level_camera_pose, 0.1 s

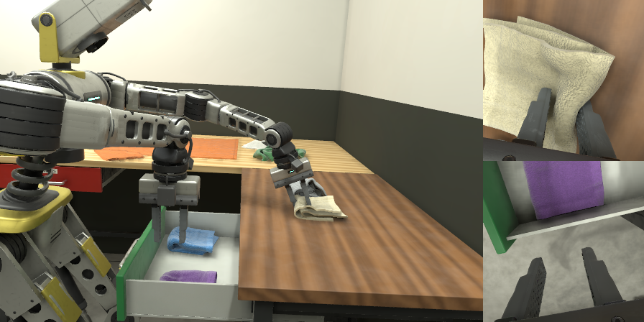R -128 328 730, 0 100 0, 100 0 -1, 39. L 188 359 1056, 38 92 0, -92 38 2, 27. Base. Camera 1184, 1 22 97, 100 -5 0
R468582433500600500600500499039 L547590514538592500408538502027 B500500500

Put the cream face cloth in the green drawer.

R468582433500600499600500499039 L548590514538593500407538501023
